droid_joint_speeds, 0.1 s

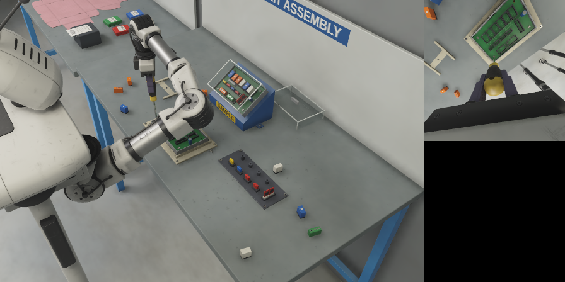R joints 19 113 -72 103 -63 101 118, 592 275 197, 0 0 -100, -47 -88 0, 31. Torso joints 555. Base. Camera 111 -853 1044, 40 62 -68, 83 -55 -1

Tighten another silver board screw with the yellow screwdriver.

[-0.09, -0.28, 0.23, 0.02, -0.21, 0.26, -2.10, 0.80, 0.001, 0.000, 0.000, 0.00]
